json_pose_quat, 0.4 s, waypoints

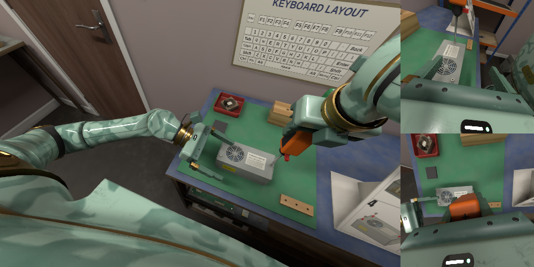R 405 -105 1062, 34 6 -94, 14 -99 -1, 42. L 340 37 940, 2 -93 -36, -100 -1 -1, 109. Base. Camera 136 28 1348, 52 22 -82, 39 -92 0
{"right": {"position": [0.405, -0.105, 1.062], "rotation": [0.017, -0.982, -0.067, -0.174], "gripper": 0.042}, "left": {"position": [0.340, 0.037, 0.940], "rotation": [0.396, 0.586, -0.580, 0.405], "gripper": 0.109}, "base": [0.000, 0.000, 0.000]}

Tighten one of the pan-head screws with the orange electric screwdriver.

{"right": {"position": [0.404, -0.105, 1.053], "rotation": [0.016, -0.983, -0.067, -0.171], "gripper": 0.032}, "left": {"position": [0.335, 0.050, 0.899], "rotation": [0.386, 0.590, -0.598, 0.382]}}
